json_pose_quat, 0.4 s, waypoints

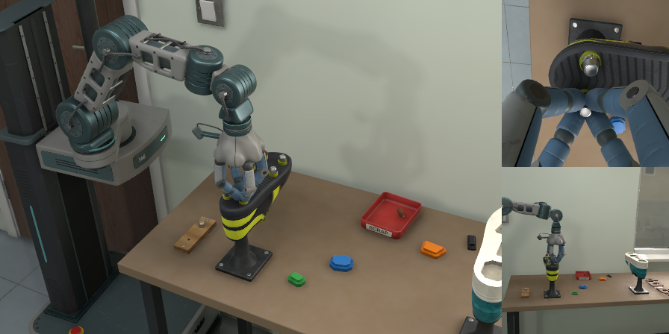R 570 -206 229, 1 0 -100, 69 72 0, 7, tips 0 -13 156, 13 0 157, 0 14 157, -14 0 157. Base. Camera 1162 -1353 1157, -37 74 -56, 91 41 -5
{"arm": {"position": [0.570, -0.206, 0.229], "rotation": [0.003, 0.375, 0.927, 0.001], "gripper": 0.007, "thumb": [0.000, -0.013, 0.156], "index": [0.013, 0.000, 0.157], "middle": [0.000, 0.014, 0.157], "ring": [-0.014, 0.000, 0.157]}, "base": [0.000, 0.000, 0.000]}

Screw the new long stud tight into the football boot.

{"arm": {"position": [0.571, -0.206, 0.228], "rotation": [0.002, 0.766, 0.643, -0.001], "gripper": 0.000, "thumb": [0.000, 0.005, 0.146], "index": [-0.013, 0.000, 0.139], "middle": [0.000, -0.013, 0.139], "ring": [0.014, 0.000, 0.139]}}
